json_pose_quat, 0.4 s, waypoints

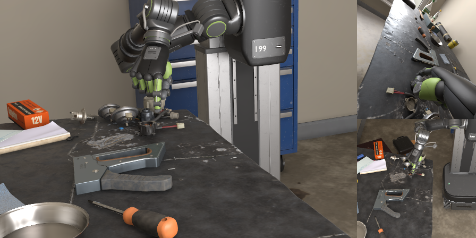R 375 -406 67, -7 5 -100, 80 -59 -9, 0, tips 33 71 88, 30 104 107, 6 47 62, -12 43 57, -27 43 54. Camera 1653 -757 429, -91 28 -30, 31 95 -5
{"arm": {"position": [0.375, -0.406, 0.067], "rotation": [0.038, -0.891, -0.453, 0.021], "gripper": 0.000, "thumb": [0.033, 0.071, 0.088], "index": [0.030, 0.104, 0.107], "middle": [0.006, 0.047, 0.062], "ring": [-0.012, 0.043, 0.057], "little": [-0.027, 0.043, 0.054]}}

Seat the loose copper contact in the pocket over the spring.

{"arm": {"position": [0.379, -0.398, 0.063], "rotation": [0.042, -0.952, -0.304, 0.013], "index": [0.031, 0.104, 0.107], "ring": [-0.012, 0.043, 0.058]}}
